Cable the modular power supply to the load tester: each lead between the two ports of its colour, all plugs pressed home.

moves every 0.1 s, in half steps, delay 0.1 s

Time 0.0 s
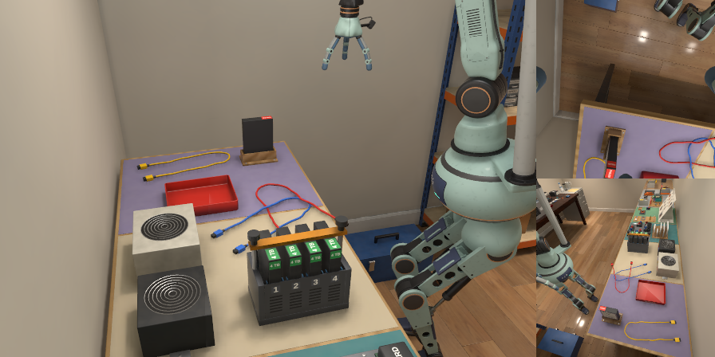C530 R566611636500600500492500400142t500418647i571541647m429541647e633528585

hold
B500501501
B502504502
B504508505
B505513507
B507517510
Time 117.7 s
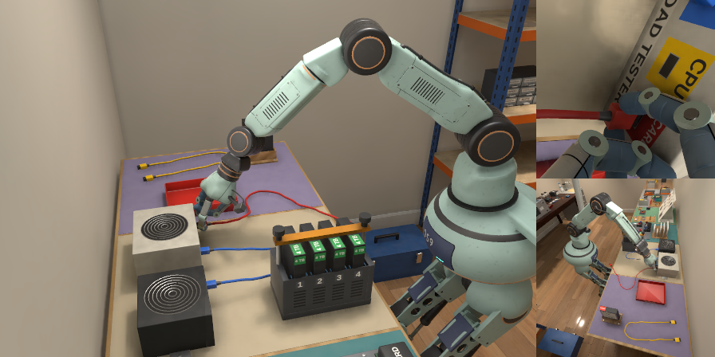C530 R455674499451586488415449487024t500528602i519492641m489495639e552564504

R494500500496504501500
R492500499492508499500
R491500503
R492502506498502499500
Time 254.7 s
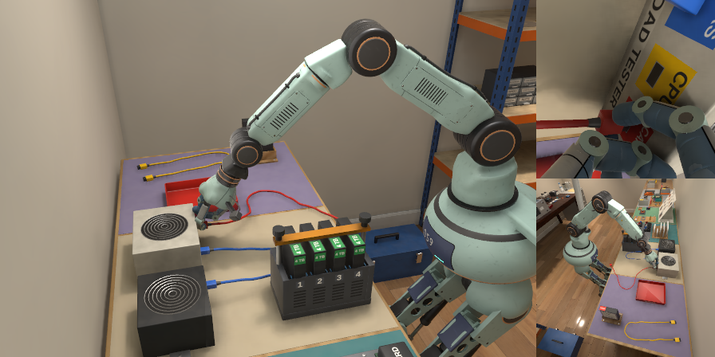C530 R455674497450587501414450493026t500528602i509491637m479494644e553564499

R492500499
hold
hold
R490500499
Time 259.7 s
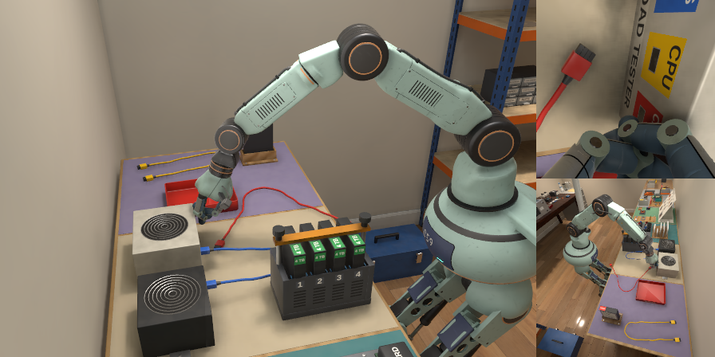C530 R457674499465594492407467516015t500529601i488491623m503501638e550567503

Ri520510518m482507509
Ri522512516
Ri523514514
Ri523517512
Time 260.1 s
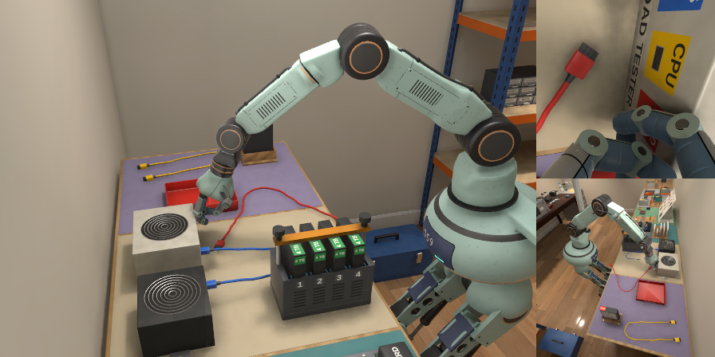C530 R457674500465593492407467516018t500528602i506497640m486508646e551567503

Ri523520510
Ri522523509
Ri519525507
Ri515525504
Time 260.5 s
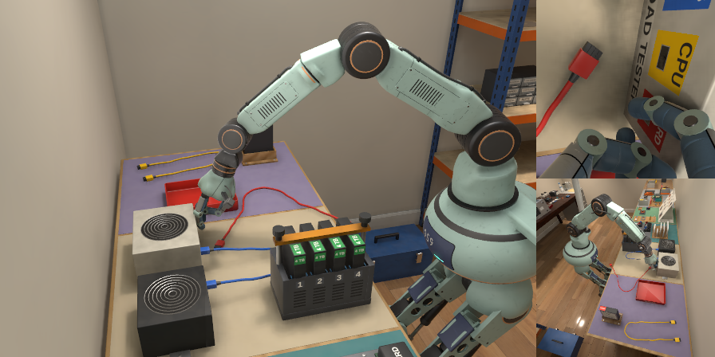C530 R458674500465593491407466515025t500528602i517503648m486508646e551566504

Ri510524501
Ri506523499
Ri504522498
R487496494503502499500i506521498
R492496497503488497500i509520501
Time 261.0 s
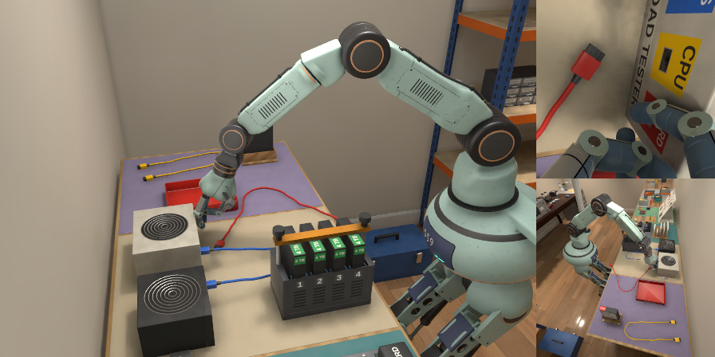C530 R459674500465593492407466514023t500528602i512506644m486508646e551566503

R501496503504470495500i515518504
R509496505506454496500i519513507
R515498505508444496500i515501506
R519502506507440498500i506486503
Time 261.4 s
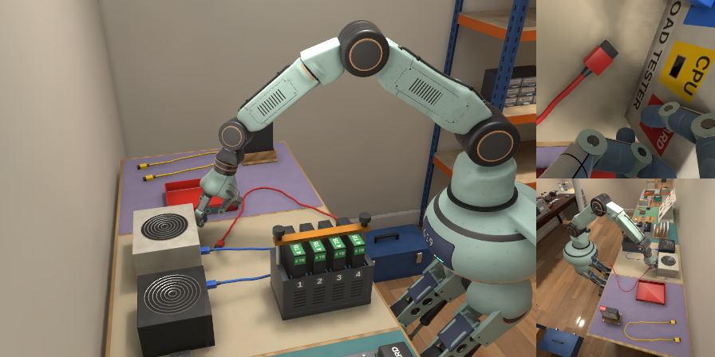C530 R460674500468594486407467488034t500528602i524520647m486508646e551566506

R521506505507438498500i494486500
R522506503506438500500i489493498
R521506501504436501500i489500498
R518506497504436501500i493502498
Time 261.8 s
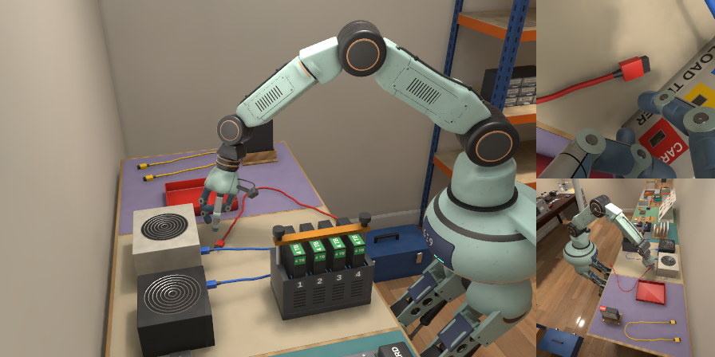C530 R465675501477595477422468446028t500529602i520507648m486508646e550567509

R516508497506438502500
R513510498505442504500
R511512497503448503500i499500500
R509514499504460501500
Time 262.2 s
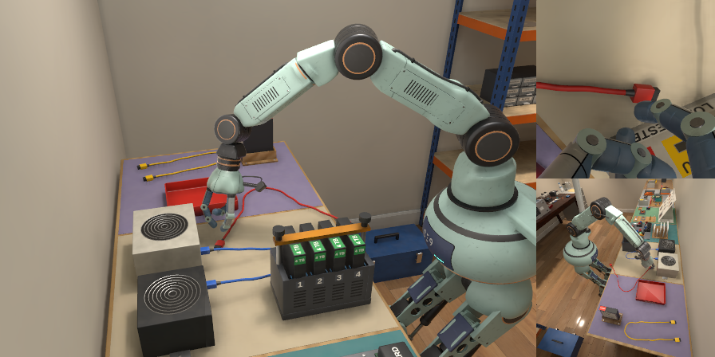C530 R469677500486595472455469416026t500528602i515508646m486508646e549570510

R504516499502474501500
R501510498499486502500
hold
R500500500500500500500
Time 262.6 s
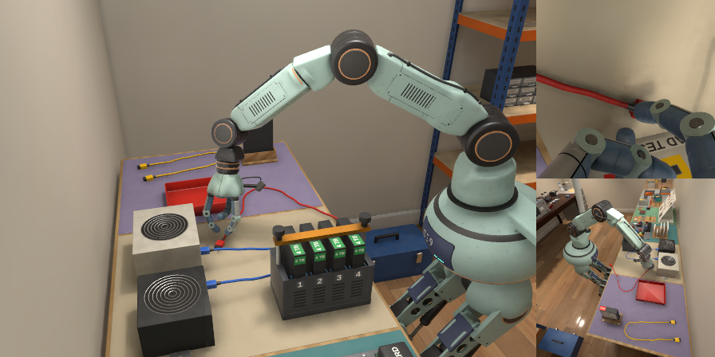C530 R470679500491595470471469409025t500529602i515508647m486508646e547572510

hold
R500502500
R501514498
R501526496500502500500
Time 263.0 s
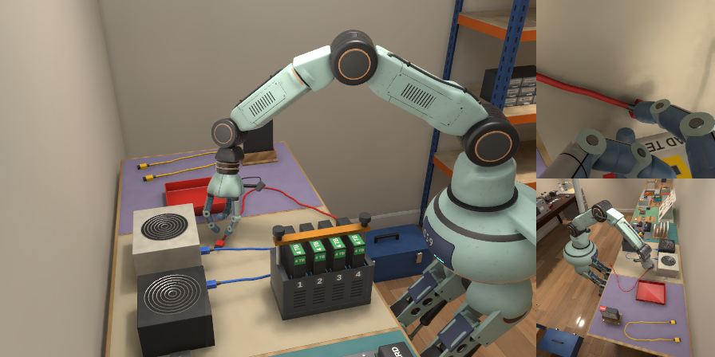C530 R470680500491595471471469409025t500528602i515508647m486508646e547572510

R501528498
R500522500
R500512500
hold
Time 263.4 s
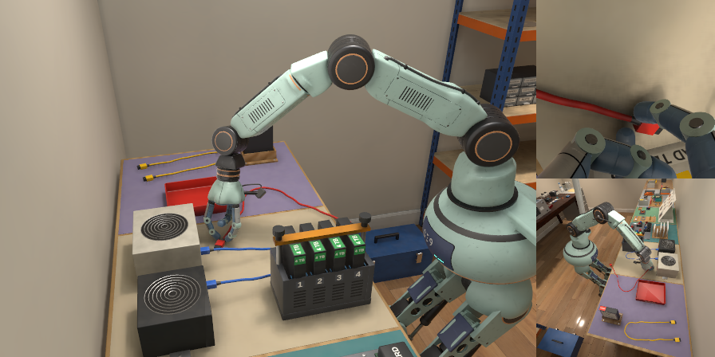C530 R470685500490595471470469410025t500528602i515508647m486508646e546575510

hold
R499502497i500501500
R497502495
R497504495
R497504495
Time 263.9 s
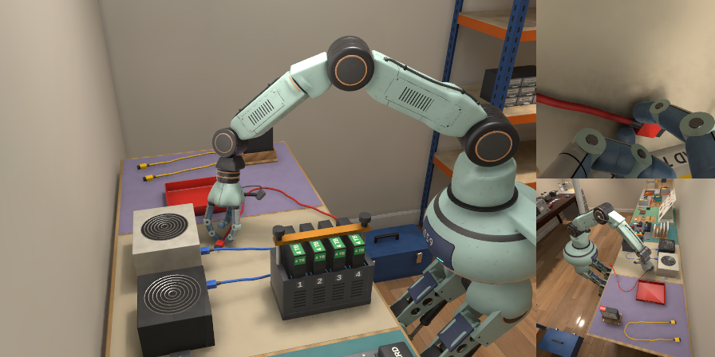C530 R470685499490595471470469410025t500528602i514508646m486508646e546575510

Ri501502501
R499506497i502503502m498502501
Ri502504503m497503502
Ri502505503m497504502
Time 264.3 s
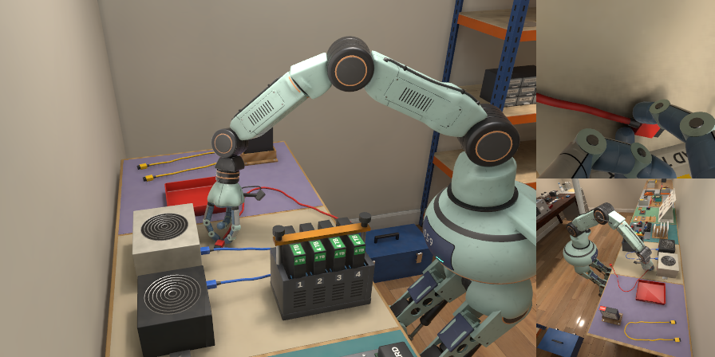C530 R469685499490595471470469410025t500528602i514508646m486508646e545575510

Ri503505503m496505502
Ri504506503
hold
R499504497i502501500m503495498
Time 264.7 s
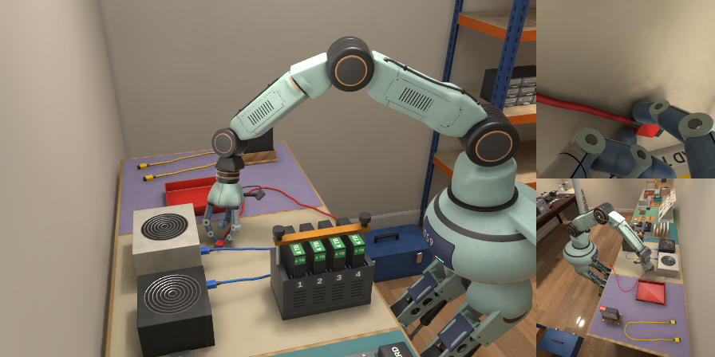C530 R469685499491595471470469410028t500528602i514508647m483512648e545575510

R499502497
Ri503502500m503496499
Rm503497499
Ri503503501
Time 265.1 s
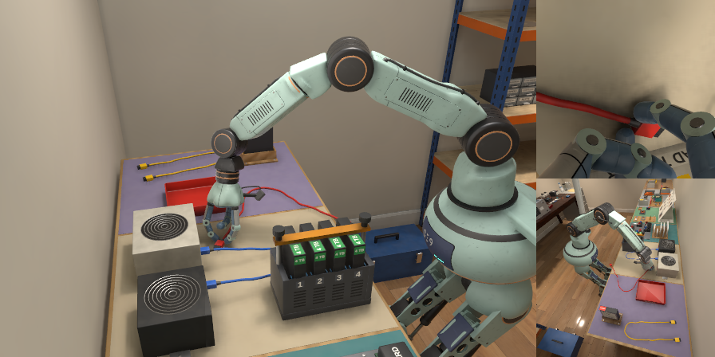C530 R469685498490595471470469410027t500528602i516509646m485508647e545575510

Ri500501500
Ri492495500m501499500
R502500501i490494500m512494499
Ri488492499m512494500
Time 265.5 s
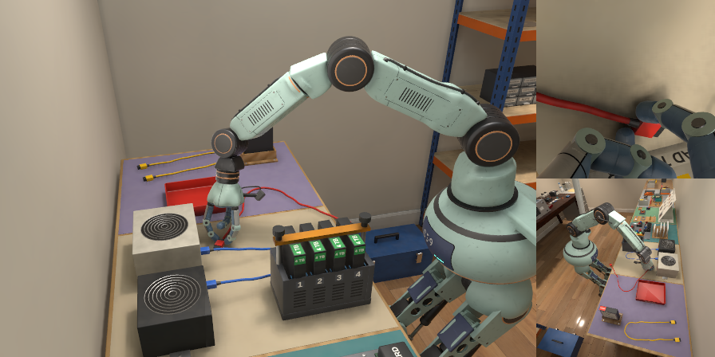C530 R470685498490595471470469410024t500528602i514509648m487507647e546575510

Ri488492499
Ri488490497m507496499
Ri486489495
Rm507498497
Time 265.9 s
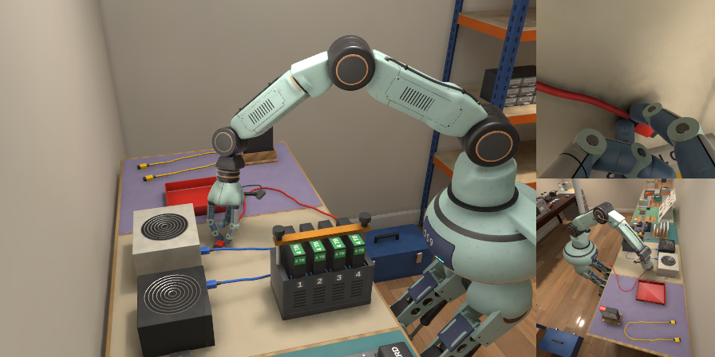C530 R470684498491595470470469410017t500528602i511506651m492503649e546575510

Ri488491494m508499497
hold
Ri489493495
R497510501
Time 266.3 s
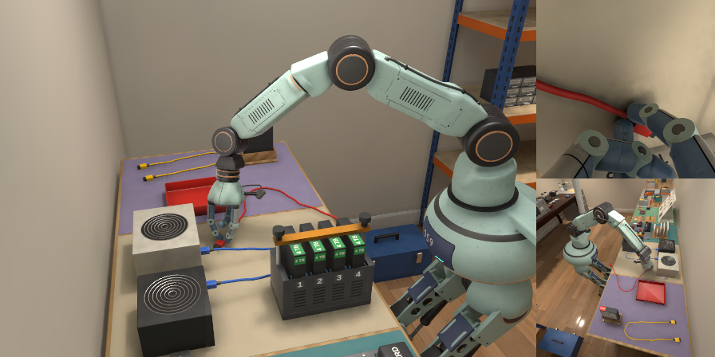C530 R470684498491595470470469410016t500528602i510505651m492503649e546575510

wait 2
R497506501m509499496
R497502501
R497498501
R499494502i489494495
R499494502i489495495
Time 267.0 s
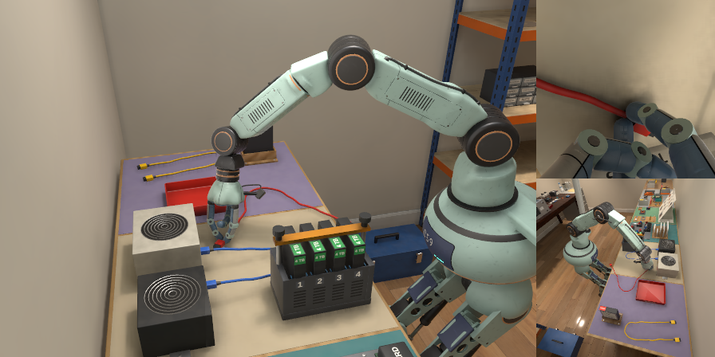C530 R470684498491595470470469410014t500528602i509503650m492502648e546574510

Ri490496497
Rm507499497
Ri491497498m507498497
R498500499500502500500t500499498i488492494m505499498
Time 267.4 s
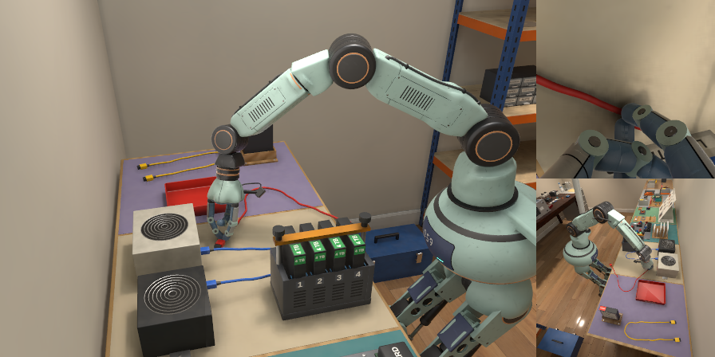C530 R470683499490595471470469410012t500528602i506501650m494502648e546574510

R500488500493504502500i488491494
R498474499485508506500i488492494
R497474495485508506500
R497480491488506504500t500500501
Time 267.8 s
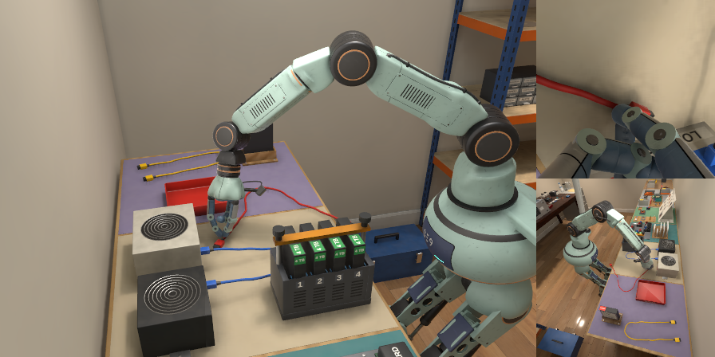C530 R469679498487593465467462413013t500528600i498491646m495504648e548571511

R497490491492504504500
Rt500500498
hold
R500500500
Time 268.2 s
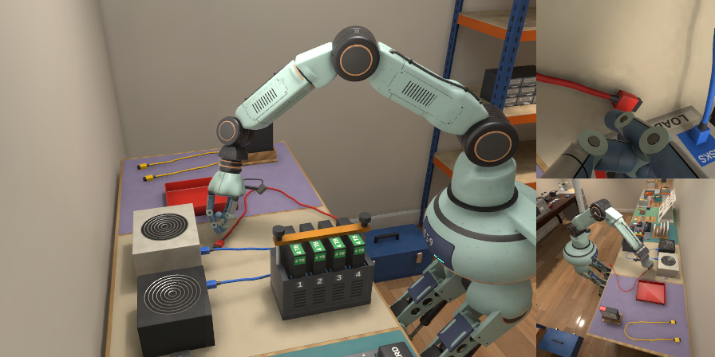C530 R469677497484591461466458416013t500528600i496490645m496504648e549570511

Ri502508502m494502500
hold
Rt500500501i502508502
Ri503506501m494501500
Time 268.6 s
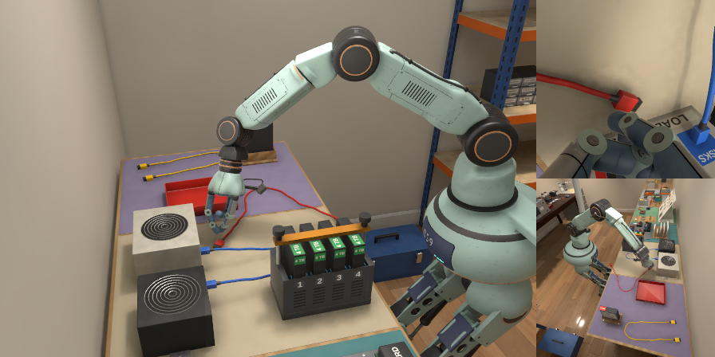C530 R469677497484591461466458416014t500528598i497495646m491507648e549570511

Rt500500502i504505501m494501500
Rm494502500
Ri504504501m495502499
Rt500500498i505503501m495503499
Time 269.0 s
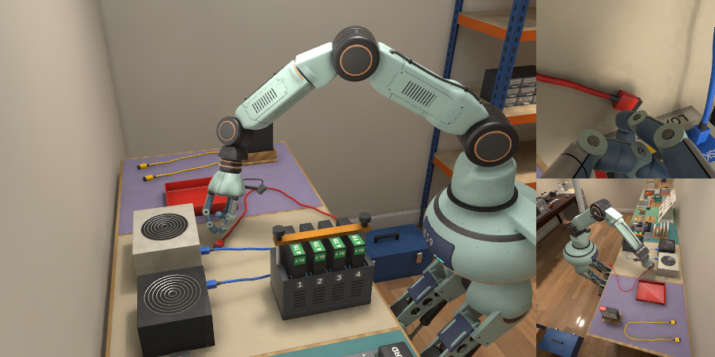C530 R469677497484591461466458416014t500528601i500500646m485509648e549570511

Ri505503500m495503499
Ri505503500m495503499
Ri505503500
Ri505503500m498501500
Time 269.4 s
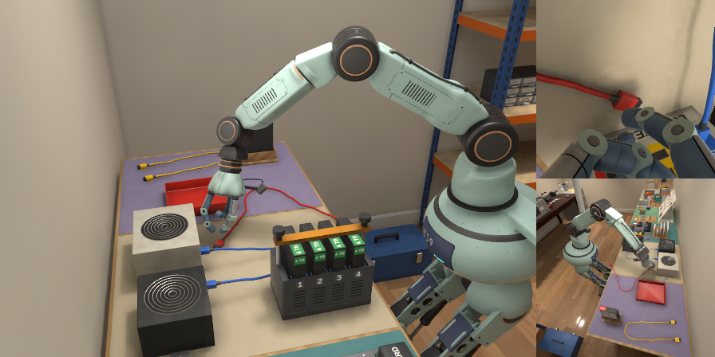C530 R469677497484591461466458416022t500528598i506503646m479512646e549570511

Rt500500501i505503500
Ri505503500
Rt500500502i505503500
Rt500500502i505503500
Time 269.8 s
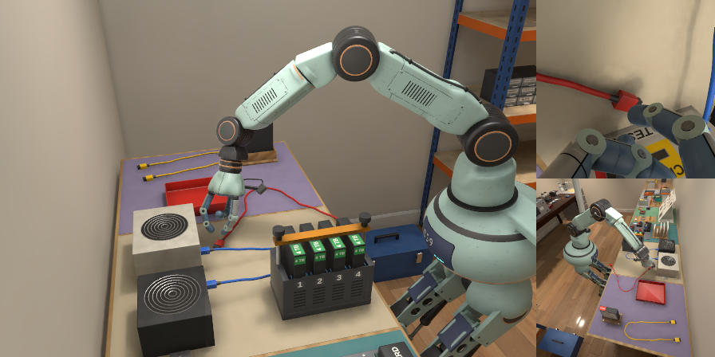C530 R469677497484591461466458416027t500528599i511506646m479513647e549570511

Rt500501503i505503500
Ri505503500
Ri506504500
Ri506504501
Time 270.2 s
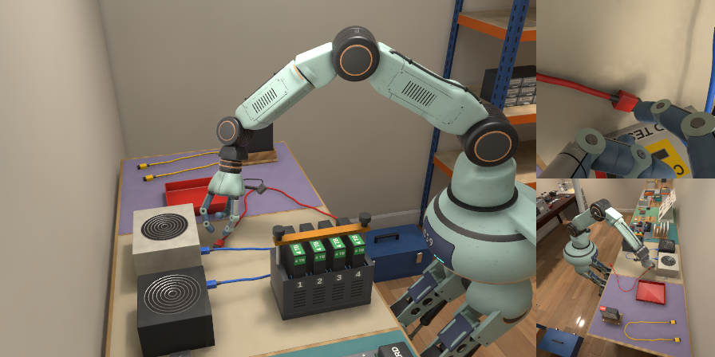C530 R469677497484591461466458416032t500529602i517510646m479513647e549570511

hold
hold
hold
R502522501501502498500i501500500
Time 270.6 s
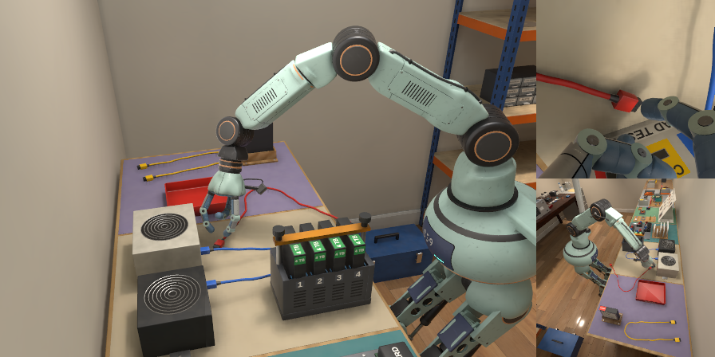C530 R469677497484591461466458416036t500529602i521512647m479513647e549570511

R504542501501506498500
R502540501
R500528500
R500516500
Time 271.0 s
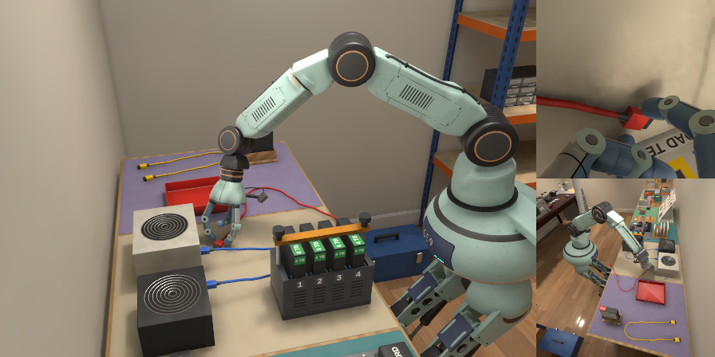C530 R469685497484591462464458417036t500529602i521512647m479513647e546574512

hold
hold
Ri500500499
R500498500
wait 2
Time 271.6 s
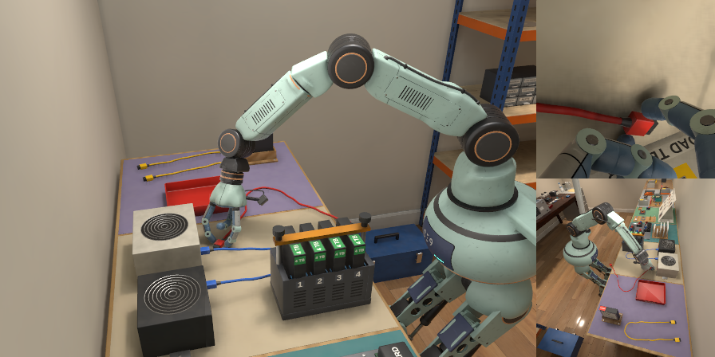C530 R469685497484591462464458417036t500529602i521512646m479513647e546574512

hold
Ri495497501m505497501
Ri490494496m510494496
Ri489494495m511494495
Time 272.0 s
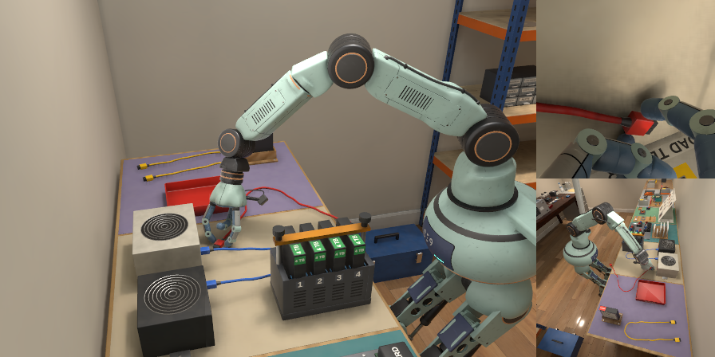C530 R469685497484591462464458417030t500529602i518510646m482510647e546574512

Ri489494495m511494495
Ri489496494m511495494
Ri488497494m512497494
Ri488499494
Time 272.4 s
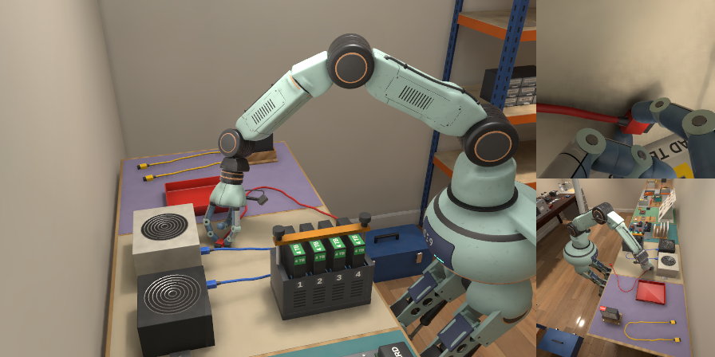C530 R469685497484591462464458417025t500529602i515505643m484506644e546574512

Ri489500495m512499495
hold
hold
R503480505500504500500
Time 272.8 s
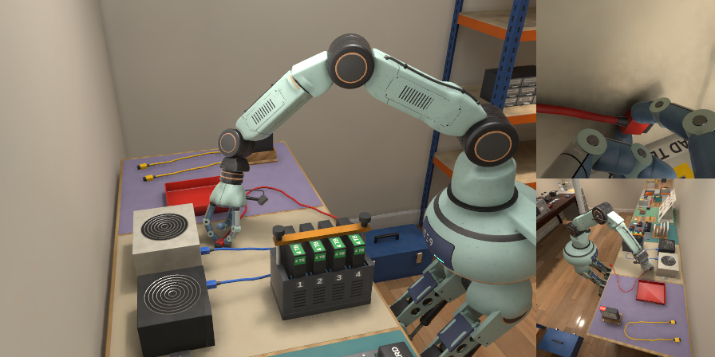C530 R469685497484591462464458417025t500529602i515506643m485506644e546574512

R506462508500510500500
R504466508500524500500
R501478504500540500500
R497484503500548500500
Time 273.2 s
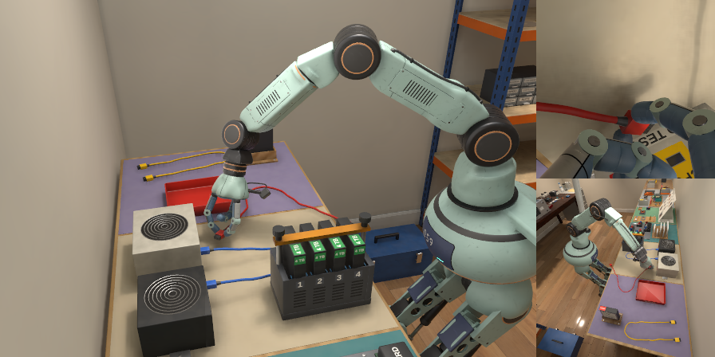C530 R469679498477591465449458425025t500529602i515506643m485506644e550567511

R494486504500552500500
R492486504500556500500
R492488504500554500500
R491488501500554500500
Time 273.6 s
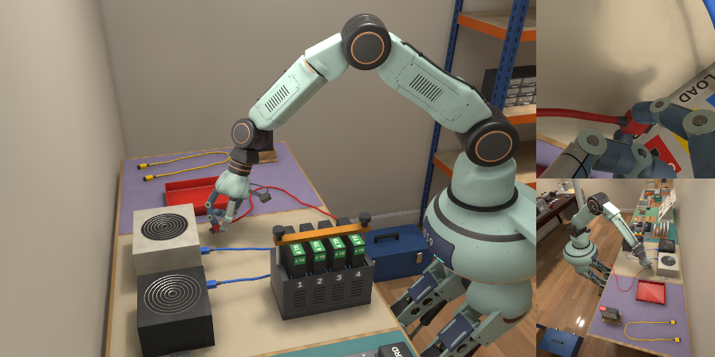C530 R468676500465591477424459451025t500529602i515506643m485506644e554562508

R489490501500552500500
R487492500500546500500
R486496497500536500500
R482498498500522500500
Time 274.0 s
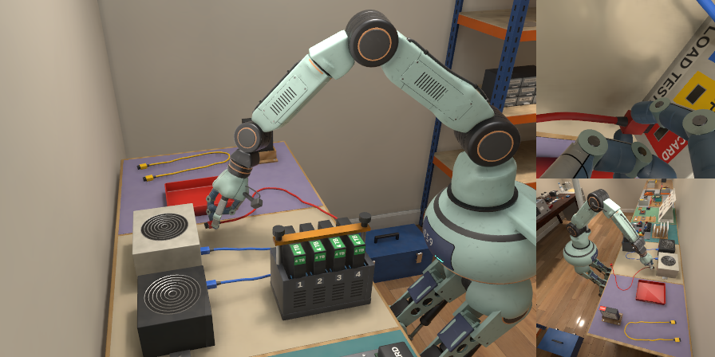C530 R465674500460591490411459479025t500529602i515506643m485506644e555560504

R479498499500510500500
R485498501
R494500500
hold
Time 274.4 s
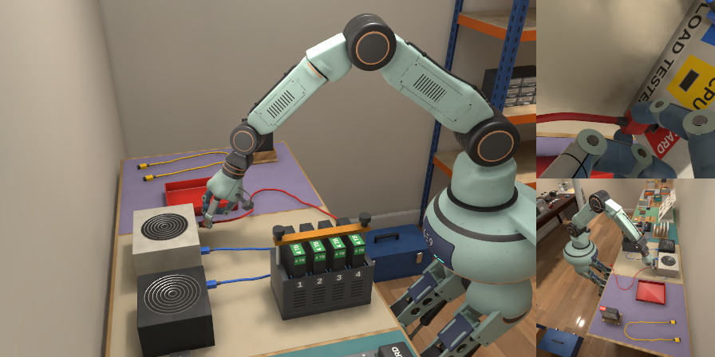C530 R462674500460591492410459483025t500529602i515506643m485506644e554562503

R500500500
hold
R495500496
R491500495
R491502495
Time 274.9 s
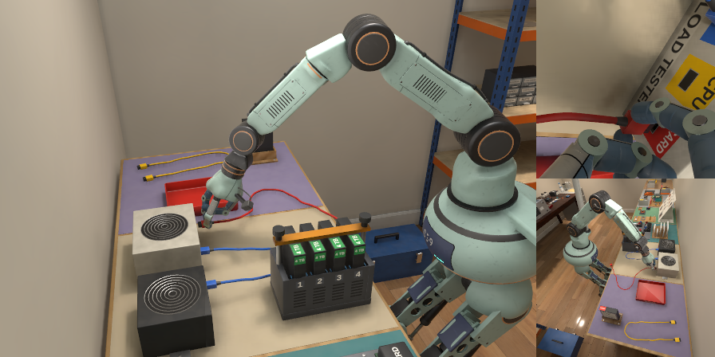C530 R461674499460591492411459483025t500529602i515506643m485506644e553563503

R491502497
R492500497499500504500
R492500499498500506500
R494500500498502506500
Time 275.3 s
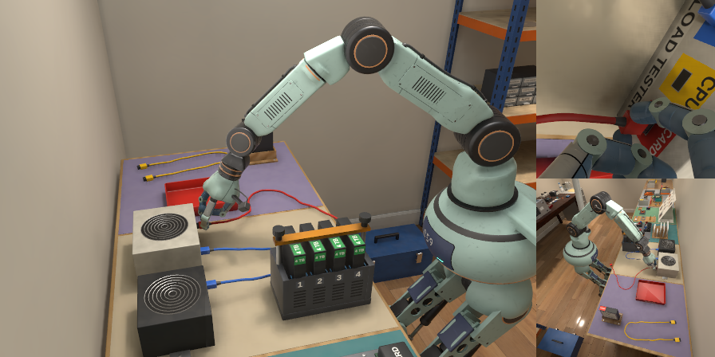C530 R460674499458590491411457483024t500529602i515505642m484505644e553563503

hold
hold
hold
Ri486497494m515496494
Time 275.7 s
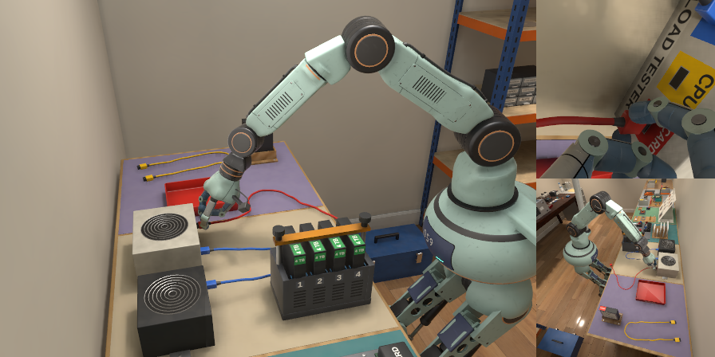C530 R459674499457590491412456484024t500529602i515503642m484505644e553563503

Ri485496493m515495493
Rm515496493
Ri485499493
Ri486500494m516499494
Rt500499498
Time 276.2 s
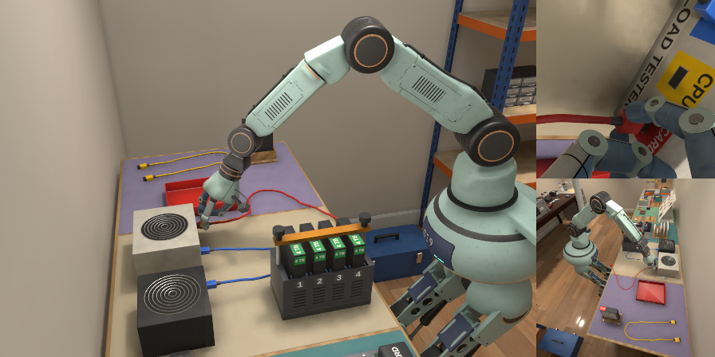C530 R459674499456590491412456484023t500529602i514501642m484502644e553563503

hold
hold
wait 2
R496500499501502503500t500501502
R493500496
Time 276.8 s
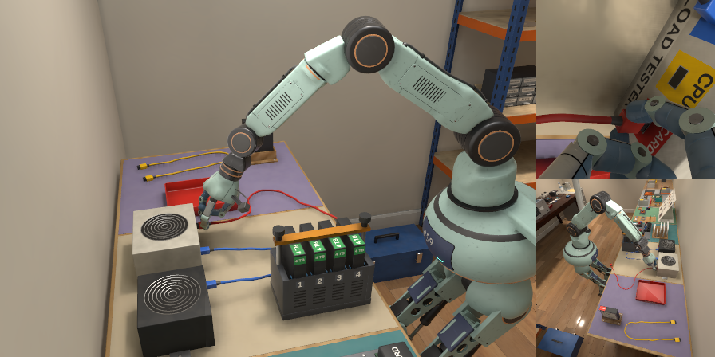C530 R459674499456589491412455484023t500528600i514501642m484502644e553563503

R491500495501504504500
R489502496501504504500
Ri486503495m516501494
R493502496501502503500m516503495
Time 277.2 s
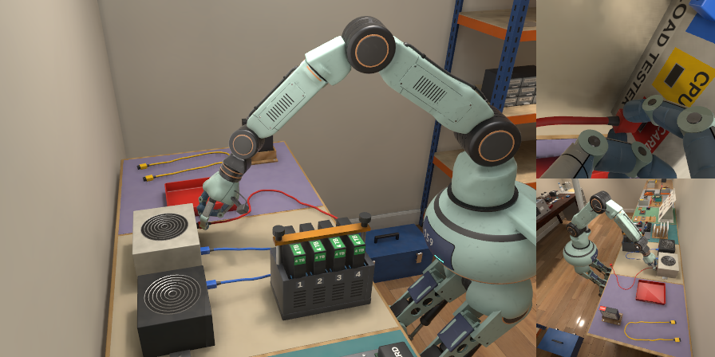C530 R458674498454588493413453486023t500529602i514498641m484500644e553563502

hold
hold
R494502498i484501498m514501499
Ri476497486m524495486
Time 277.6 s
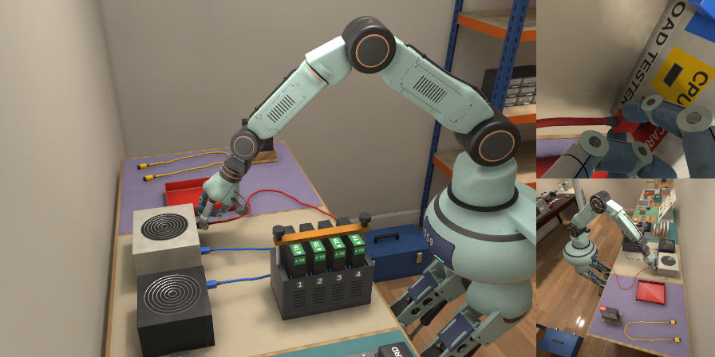C530 R458674498453588494413453486023t500529602i514498641m484500644e553563502

Ri477497486m525495485
Ri478499486m526495484
Ri478501487m525498486
Ri478502488
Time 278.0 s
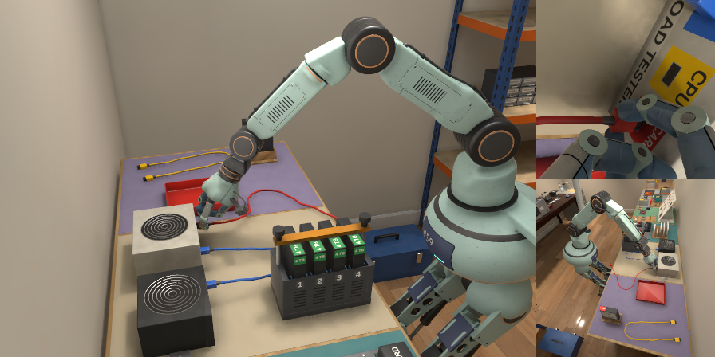C530 R457674498453588494413452486024t500529602i513494641m484498643e553563502

hold
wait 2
R495502496
R493502496499504502500
R491500495
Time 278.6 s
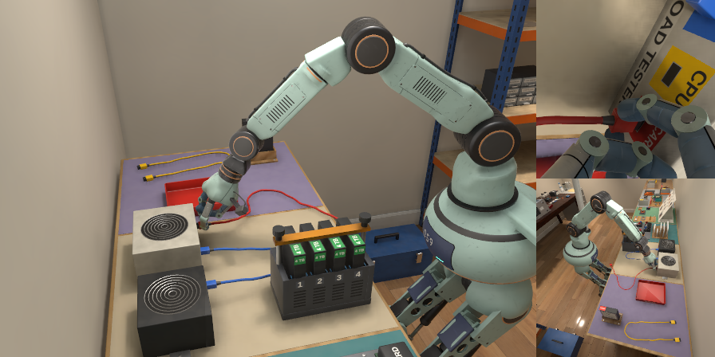C530 R457674498453588494413452487024t500529602i513493640m483497643e553563502

R491500495499504502500
R491500495
hold
hold
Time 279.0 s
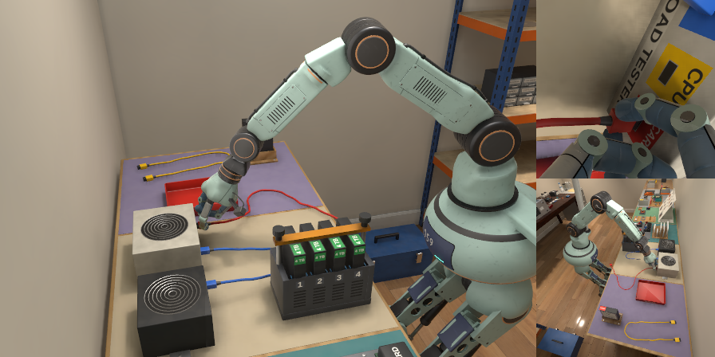C530 R456674498452587495413452489025t500529602i513492639m483496643e553563502

Rm517504497
Rm526499486
hold
Ri480504490
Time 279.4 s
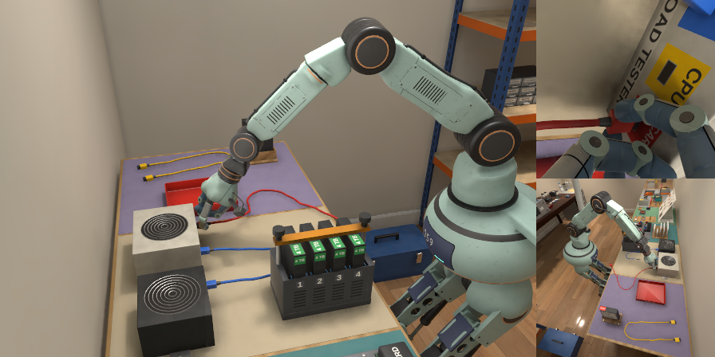C530 R456674498452587495413451489025t500529602i512492639m482496643e553563502

Ri479505490
Rm526500487
hold
hold
hold
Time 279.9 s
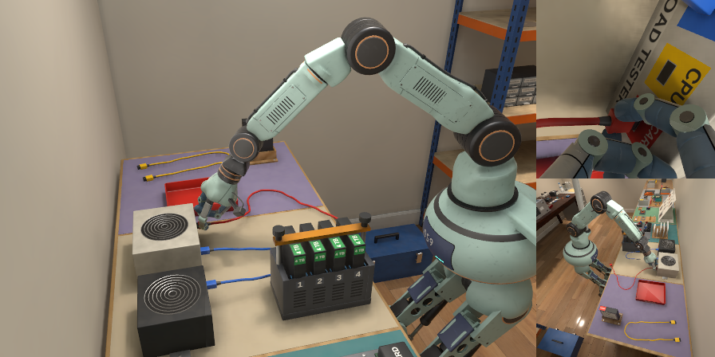C530 R456674498452587495413451489025t500529602i512492639m483495642e553564502

R491500497499500504500
R489500496498500506500
R487500496500500506500
R487500496500500506500
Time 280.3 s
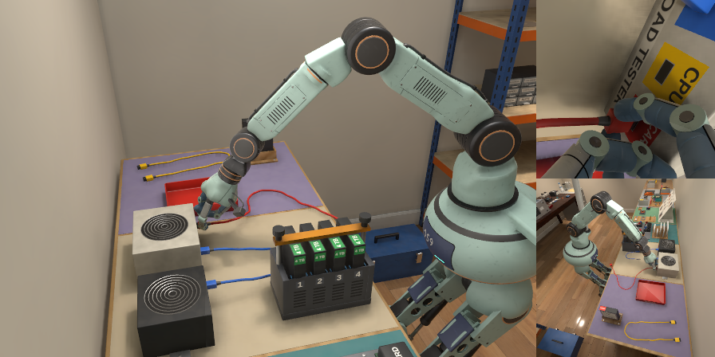C530 R456674498449586495415449490025t500529602i512491639m483494642e553563502

hold
R489500496
hold
hold
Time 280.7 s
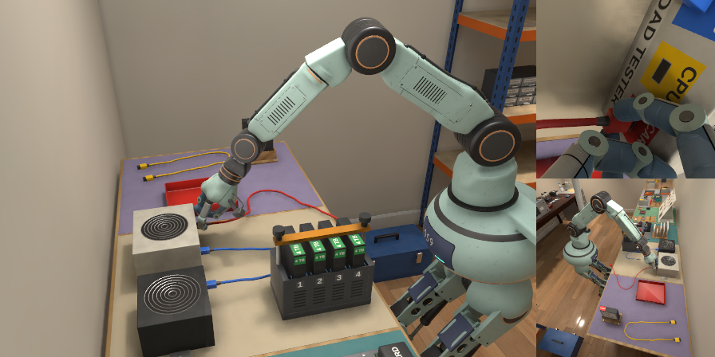C530 R455674498448585494415448490026t500529602i512490638m483493641e553564501

R487500496499500504500
R484500497498500506500
hold
hold
